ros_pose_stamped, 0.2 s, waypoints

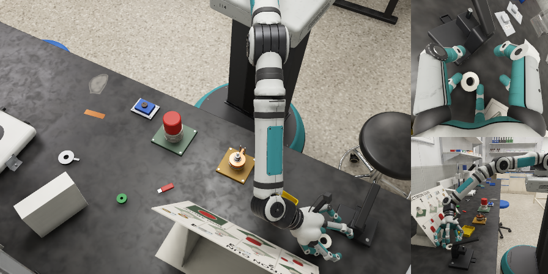R 528 591 43, -37 70 -62, 93 27 -25, 87, tips 0 -54 147, 52 -16 146, 32 44 146, -26 38 148, -43 -16 148. Base. Camera 1033 536 1153, -43 -33 -84, -60 80 -1
pose: {position: {x: 0.5276, y: 0.5906, z: 0.0433}, orientation: {x: -0.582, y: -0.685, z: -0.165, w: 0.407}}
gripper: {position: 0.0869}
thumb: {thumb_x: 0.0000, thumb_y: -0.0540, thumb_z: 0.1468}
index: {index_x: 0.0518, index_y: -0.0164, index_z: 0.1464}
middle: {middle_x: 0.0317, middle_y: 0.0436, middle_z: 0.1462}
ring: {ring_x: -0.0261, ring_y: 0.0385, ring_z: 0.1475}
little: {little_x: -0.0435, little_y: -0.0157, little_z: 0.1477}
base: {forward: 0.0000, left: 0.0000, turn_left: 0.000}

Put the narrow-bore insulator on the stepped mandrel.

pose: {position: {x: 0.5274, y: 0.5902, z: 0.0504}, orientation: {x: -0.587, y: -0.683, z: -0.164, w: 0.403}}
gripper: {position: 0.0851}
thumb: {thumb_x: 0.0000, thumb_y: -0.0541, thumb_z: 0.1469}
index: {index_x: 0.0519, index_y: -0.0163, index_z: 0.1465}
middle: {middle_x: 0.0315, middle_y: 0.0434, middle_z: 0.1463}
ring: {ring_x: -0.0264, ring_y: 0.0339, ring_z: 0.1468}
little: {little_x: -0.0410, little_y: -0.0119, little_z: 0.1467}
base: {forward: 0.0000, left: 0.0001, turn_left: 0.000}
